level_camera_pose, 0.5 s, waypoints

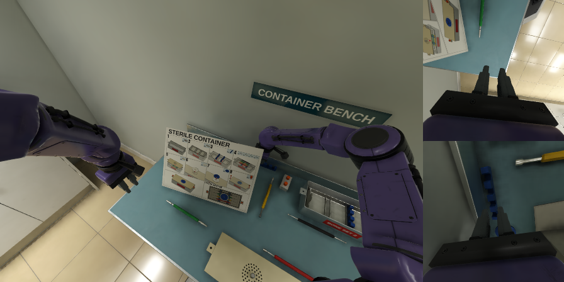R 263 662 507, 9 98 17, -44 19 -88, 21. L -281 494 267, 0 100 0, -49 0 -87, 22. Base. Camera 1537, 0 72 70, 100 0 0
R566665377509598517456519412021 L430624317500600500451500413022 B500500500

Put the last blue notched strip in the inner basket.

R567674378508598517456519412021
